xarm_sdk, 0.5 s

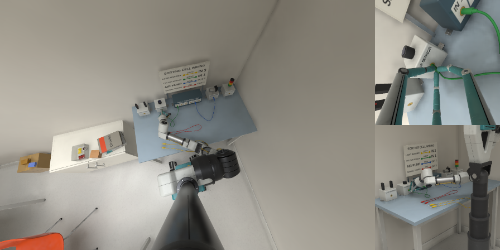R 655 71 43, 79 -1 -62, -62 2 -79, 6, tips 0 -14 199, 7 1 198, -7 1 198. Base. Camera 30 -18 1179, 35 -10 -93, -27 -96 0
arm.set_servo_cartesian([654.6, 70.8, 43.5, -128.2, 0.4, -91.3])
arm.set_gripper_position(31)
arm.move_thumb(0.0, -14.0, 199.3)
arm.move_index(7.2, 1.1, 197.9)
arm.move_middle(-7.4, 0.9, 197.9)
base.move(0.0, 0.0, 0.0)

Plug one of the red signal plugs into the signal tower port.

arm.set_servo_cartesian([653.8, 70.7, 42.9, -128.3, 0.4, -91.3])
arm.set_gripper_position(123)
arm.move_thumb(0.0, -18.0, 199.3)
arm.move_index(16.6, 9.1, 199.8)
arm.move_middle(-15.9, 9.0, 199.9)
base.move(-0.2, 0.1, 0.0)
